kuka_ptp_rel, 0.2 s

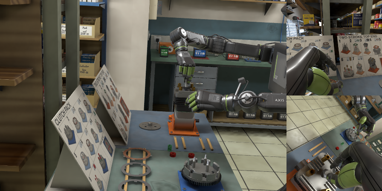R joints 94 15 -80 58 121 -86 -65, 528 -5 247, 1 0 -100, -35 94 0, 2, tips 15 34 125, 16 58 126, 7 43 74, -10 40 66, -21 40 59. L joints 56 83 -68 110 48 -3 73, 540 305 216, 46 -63 -63, -86 -15 -48, 15, tips 15 -26 124, 15 -68 125, 6 -43 74, -10 -40 66, -21 -39 60. Torso joints 458. Base. Camera 733 1591 611, 0 -96 -27, -100 -1 5

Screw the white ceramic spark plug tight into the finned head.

R: PTP_REL {A1 0.47, A2 -1.05, A3 -0.84, A4 -2.35, A5 1.47, A6 -1.58, A7 -3.31}
R: GRIP(0.0)
R: SET_thumb({thumb_x 0.6, thumb_y 4.2, thumb_z -1.5})
R: SET_index({index_x -0.1, index_y -1.9, index_z -1.7})
L: PTP_REL {A1 0.34, A2 0.00, A3 -0.28, A4 0.02, A5 0.22, A6 -0.07, A7 -0.17}
L: GRIP(15.4)
